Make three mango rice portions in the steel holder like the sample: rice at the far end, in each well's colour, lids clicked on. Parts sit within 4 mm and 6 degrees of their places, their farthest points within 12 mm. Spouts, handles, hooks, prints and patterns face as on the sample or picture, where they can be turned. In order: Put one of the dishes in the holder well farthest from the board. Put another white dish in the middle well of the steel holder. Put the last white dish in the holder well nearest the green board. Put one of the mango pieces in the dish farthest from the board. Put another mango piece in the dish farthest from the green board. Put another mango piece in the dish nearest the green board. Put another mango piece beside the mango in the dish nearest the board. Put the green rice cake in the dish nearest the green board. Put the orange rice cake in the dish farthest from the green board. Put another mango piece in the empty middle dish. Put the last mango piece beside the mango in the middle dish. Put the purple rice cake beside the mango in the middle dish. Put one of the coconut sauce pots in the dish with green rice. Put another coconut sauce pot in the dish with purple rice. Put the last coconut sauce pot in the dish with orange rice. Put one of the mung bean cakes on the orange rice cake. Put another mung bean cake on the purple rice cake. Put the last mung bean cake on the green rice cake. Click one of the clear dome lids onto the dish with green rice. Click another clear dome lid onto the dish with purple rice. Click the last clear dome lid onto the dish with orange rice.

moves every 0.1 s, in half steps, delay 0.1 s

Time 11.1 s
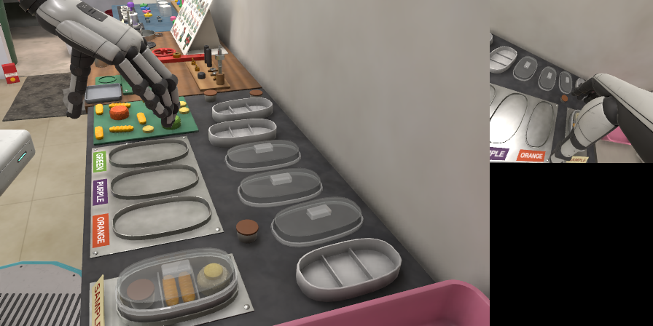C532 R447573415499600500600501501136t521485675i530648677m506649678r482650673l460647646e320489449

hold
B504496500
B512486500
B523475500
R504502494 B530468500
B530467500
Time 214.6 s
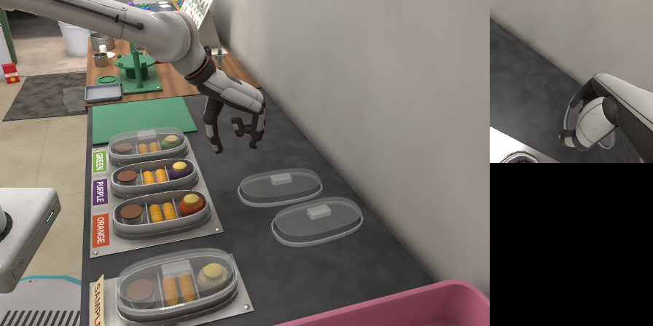C532 R498614458498600500596502530039t521525677i521608678m509562605r486557593l470555584e368525431

R589518458
R575528466
R551532476
R527526487
R509512496
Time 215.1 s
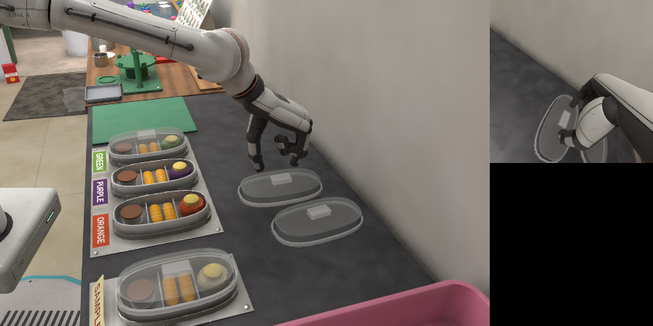C532 R520621448498600500596502529039t521525677i521608678m509562605r486557593l470555584e390534429

hold
hold
R498496501499500498500
R498502501
R498514501
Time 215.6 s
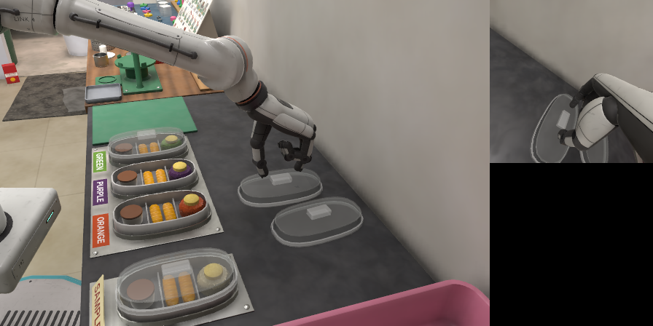C532 R521622448500600500596500529039t521525677i521608678m509562605r486557593l470555584e389534429

R498520501
R498518501
R498512501t500507500i500495500
R497508499t500512500i500489500
Rt500513500i500488500
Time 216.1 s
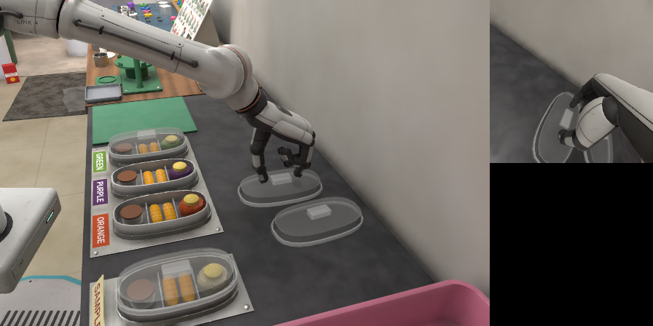C532 R521627448500600500596500529034t521528677i522605678m509562605r486557593l470555584e391534430

Rt500501500i500497500
Rt500502499i500497499m500500499r500500499l500500499
Rt501506498i501494498m500499495r500500496l501500496
hold
Rt501507499i501494499m500500495r500500496l501501496
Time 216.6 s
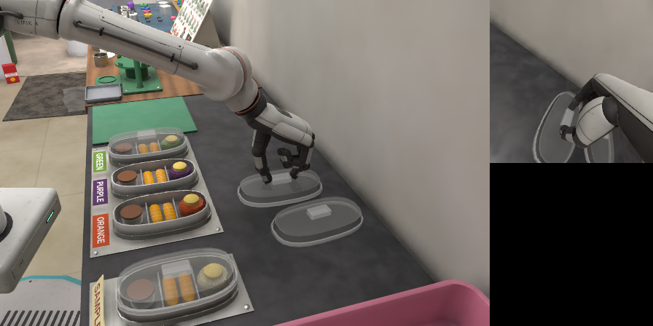C532 R520627448500600500596500529024t521535676i522598677m509561602r486557591l470555582e391534430

Ri500494499m500500495r500500496l501501496
Rt500506499r499500496
Rm500500496r499501496l500501497
Rm500500496r500501496l500501497
hold
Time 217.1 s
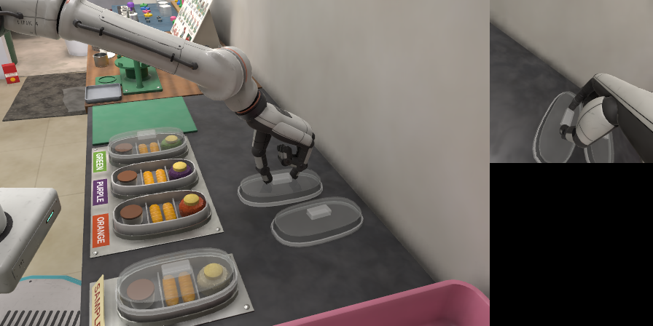C532 R520627448500600500596500529023t521535676i521599677m509561595r486557585l470557577e390534430

Rm500501496r500501496l500501497
hold
hold
R497486499m500502498r499502499l500501499
R497470499
